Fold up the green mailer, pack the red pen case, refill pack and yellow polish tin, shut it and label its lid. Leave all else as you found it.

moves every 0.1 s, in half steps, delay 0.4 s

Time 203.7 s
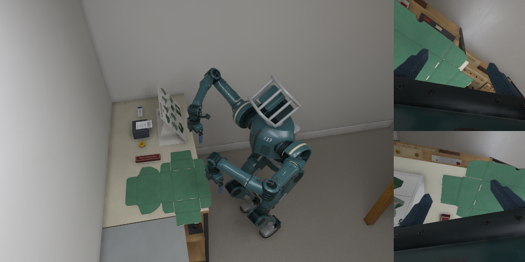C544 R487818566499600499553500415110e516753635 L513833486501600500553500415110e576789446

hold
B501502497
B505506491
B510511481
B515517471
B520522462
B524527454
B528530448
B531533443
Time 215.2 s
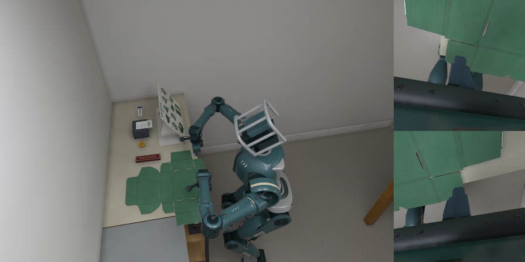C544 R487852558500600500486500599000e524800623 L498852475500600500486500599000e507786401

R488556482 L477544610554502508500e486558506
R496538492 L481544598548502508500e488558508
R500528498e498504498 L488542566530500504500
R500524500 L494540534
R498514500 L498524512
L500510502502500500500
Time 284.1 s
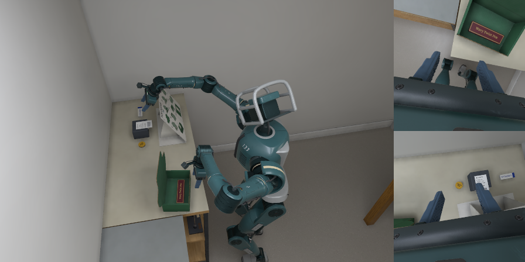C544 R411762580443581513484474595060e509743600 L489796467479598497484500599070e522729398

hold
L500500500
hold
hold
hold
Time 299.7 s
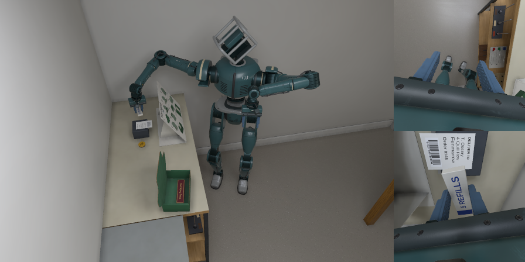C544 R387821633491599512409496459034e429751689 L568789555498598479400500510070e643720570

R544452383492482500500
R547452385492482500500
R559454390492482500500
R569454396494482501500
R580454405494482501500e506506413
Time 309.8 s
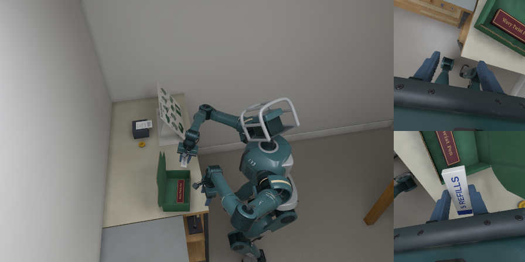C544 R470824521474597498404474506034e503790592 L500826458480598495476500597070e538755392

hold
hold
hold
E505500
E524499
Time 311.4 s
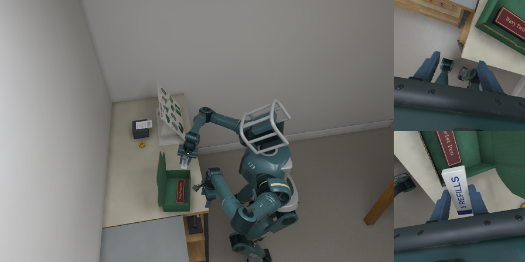C544 R470828521474597498404474506034e503796592 L500829458480598495476500597070e538760392

hold
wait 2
R492514454509498488500e476478441
R482526411521496473500e459454382
R475530385527496469500e459450342
R476532391525498471500e475464333
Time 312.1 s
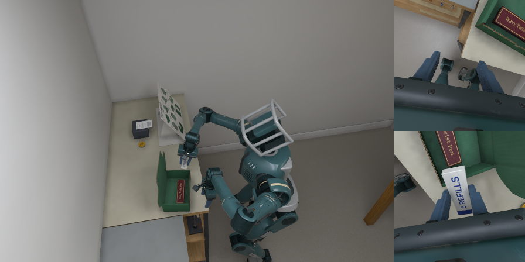C544 R470828521474597498404474506034e503796592 L500829458480598495476500597070e538760392

R478544401523498473500e491492338
R481562415519496477500
R490584448511498486500
R497596480
R500584498
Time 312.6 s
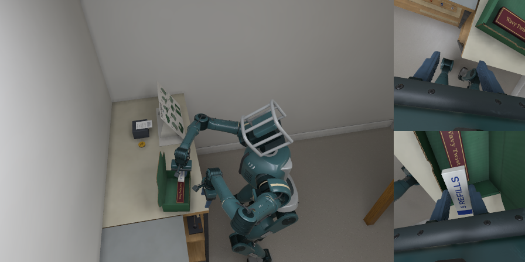C544 R466833501494599513400494502034e496787563 L500829458480598495476500597070e538760392

R502560500
R500530500500498500506
R500512502
hold
hold
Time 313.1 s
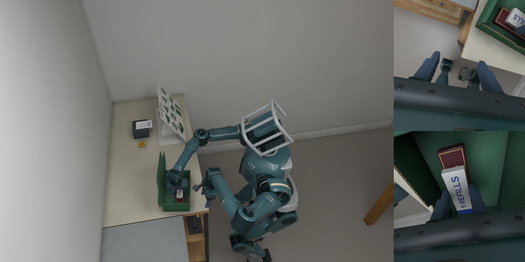C544 R463853490505597523400505501034e496797543 L500829458480598495476500597070e538760392

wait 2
R500506500500500500513
hold
R500504500
hold
R500472502
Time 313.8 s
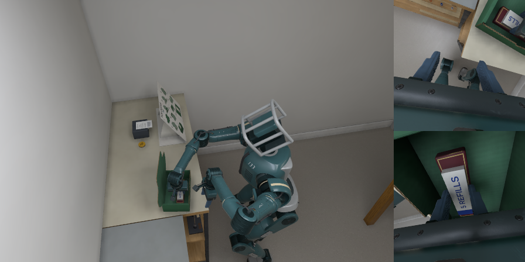C544 R463856489505597523400505500034e496798543 L500829458480598495476500597070e538760392

R498422504
R501396522496508506505
R504410554493524516500
R504444592487540527504
R505472614483552533500
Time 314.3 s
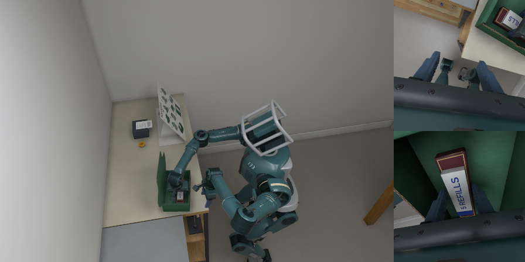C544 R463856490505597523400505500047e496798543 L500829458480598495476500597070e538760392

R507490626483556537500 L482492497498516498495
R509494628483558537500 L452478490498542496500
R507496628482558539504 L427468485496562494493
R505496628482558539500 L419466483496572494500
R491498622482558539503 L419466485496574494495
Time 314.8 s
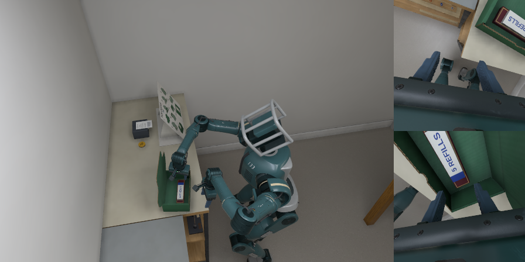C544 R464837503495599516402492520054e497787567 L500829458480598495476500597070e538760392

R467502611482560539500 L419466483496572494500
R438506595482560539500 L419466483494572494495
R411510580484558539500e521518525 L419466485494572494500
R395512570484558539504e502516504 L419466487496574494495
R389514565484558539500e492518494 L419468487496574494500
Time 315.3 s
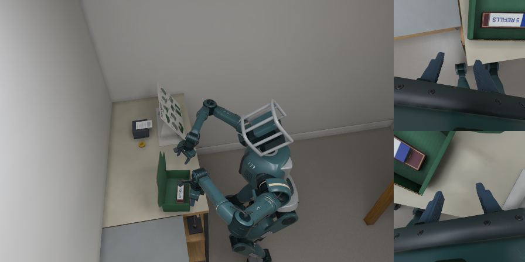C544 R465835539464593509438468572061e511789604 L483822455484599502527502596055e535765392

R389512565482556539500 L418476493496572494495
R389512565482556539500 L416486503496572494500
R396512560483552537505 L420496513496568496495
R410512550487546533500 L431504517496558496500
R422508543489540528500 L439506519496550496500
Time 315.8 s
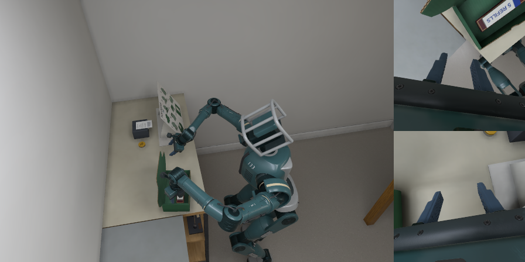C544 R445838559443580519489469594065e517794611 L464814451492599507576502565045e525768401

R420512545489536524500 L457506516498538498500
R408522556489532522500 L478504507498520500500
R404530560493524516500 L494500498
R408536558
R422536549
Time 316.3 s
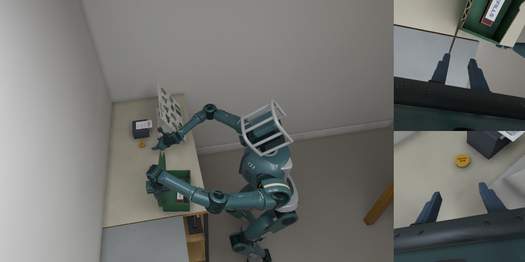C544 R417841575433563540543489590070e510801603 L443812454502600506600498509035e511773425

R453522530
hold
hold
R500500496
R498506500
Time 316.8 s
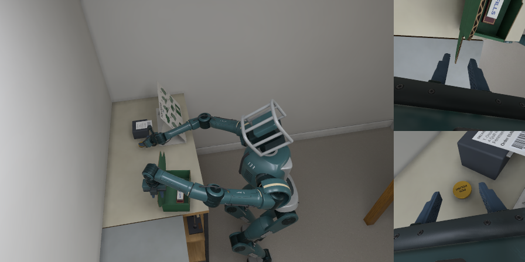C544 R395848591434558548559500581070e502807588 L440812455502600505600498500035e509774431

R492528504
R488550510
R485562513
R485554513
R492532508
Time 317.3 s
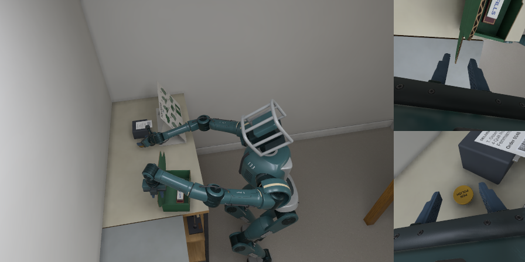C544 R393849592434558548558500581070e501808586 L440812455502600505600498500035e509774431

R498512502
hold
R500502500500500500496
hold
R500502500500500500496
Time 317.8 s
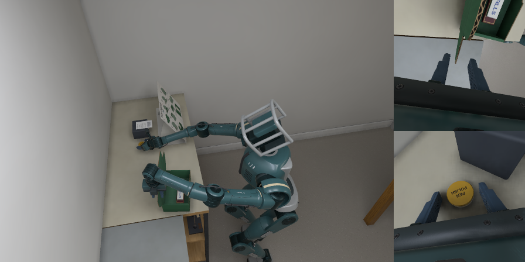C544 R390861594434558548558500581070e499814578 L440812455502600505600498500035e509774431

hold
R500502500500500500496
hold
R500502500500500500496
hold
